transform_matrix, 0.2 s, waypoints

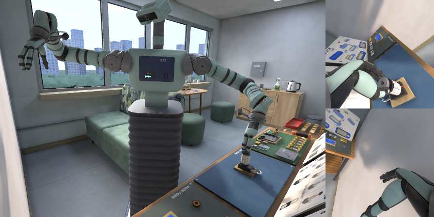R 358 -431 399, 0 0 -100, 100 0 0, 81, tips 13 -10 103, 18 89 104, 3 90 105. L 353 400 102, -1 1 -100, -84 55 2, 20, tips 13 -23 104, 20 -55 105, 5 -55 105. Base. Camera 989 58 421, -97 -2 -25, -3 100 4
right matrix: 0.000 1.000 0.002 0.358 1.000 0.000 0.002 -0.431 0.002 0.002 -1.000 0.399; gripper: 0.081; thumb: 0.013 -0.010 0.103; index: 0.018 0.089 0.104; middle: 0.003 0.090 0.105
left matrix: -0.546 -0.838 -0.013 0.353 -0.838 0.546 0.014 0.400 -0.005 0.018 -1.000 0.102; gripper: 0.020; thumb: 0.013 -0.023 0.104; index: 0.020 -0.055 0.105; middle: 0.005 -0.055 0.105
base: 0.000 0.000 0.000

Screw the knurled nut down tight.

right matrix: 0.000 1.000 -0.002 0.357 1.000 0.000 0.001 -0.431 0.001 -0.002 -1.000 0.399
left matrix: -0.994 -0.109 -0.003 0.354 -0.109 0.994 0.000 0.400 0.003 0.000 -1.000 0.102; gripper: 0.005; thumb: 0.014 -0.036 0.101; index: 0.019 -0.050 0.104; middle: 0.005 -0.047 0.102
base: 0.000 -0.001 0.000
